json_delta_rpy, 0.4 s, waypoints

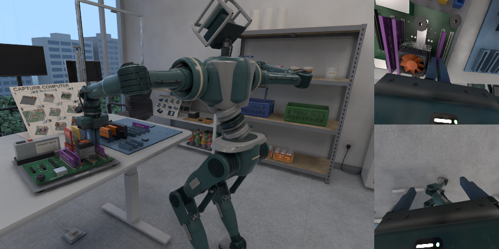R 140 -498 188, 1 1 -100, -91 -42 -1, 110. L 229 553 77, 0 1 -100, 11 -99 -1, 6. Base. Camera -645 826 413, 72 -64 -28, -66 -75 3

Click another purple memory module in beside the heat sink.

{"right": {"position": {"x": -0.2, "y": -0.3, "z": -0.5}, "rotation": {"roll": 0.0, "pitch": 0.0, "yaw": 0.5}}, "left": {"position": {"x": 0.0, "y": 0.0, "z": -10.0}, "rotation": {"roll": -0.4, "pitch": -0.1, "yaw": 0.3}, "grip": 0.00}}
